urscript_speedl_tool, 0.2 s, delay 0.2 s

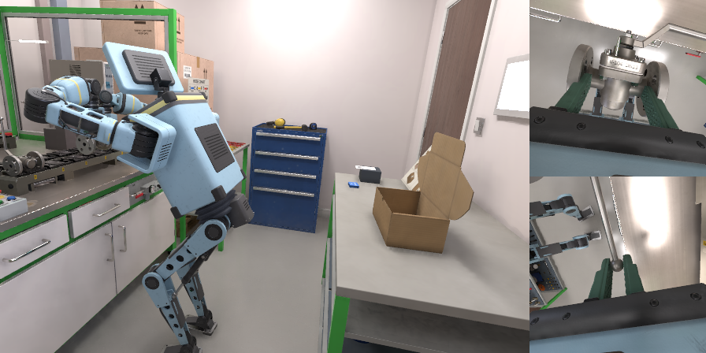R -788 289 1594, 13 97 -21, -96 18 22, 17. L -746 241 1389, 1 100 -1, 21 0 98, 73. Base. Camera 485, 2 26 96, 100 -6 0

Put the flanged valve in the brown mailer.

speedl(in_tool([0.000, 0.000, 0.000, 0.00, 0.00, 0.00]), a=5) # right
rq_move(238) # right
speedl(in_tool([0.000, 0.000, 0.000, 0.00, 0.00, 0.00]), a=5) # left
rq_move(1) # left
set_base([-0.003, 0.011, 0.23])
